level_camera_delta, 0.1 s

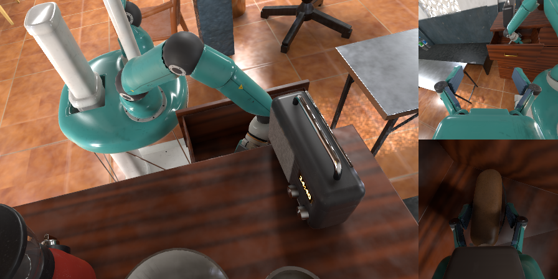R -19 782 397, -47 68 -56, -64 17 75, 69. L -46 422 1044, 51 29 -81, -86 25 -45, 96. Camera 815, -10 80 59, 99 12 0

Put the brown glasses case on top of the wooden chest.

R500468517501498499491 L499500500500500500500
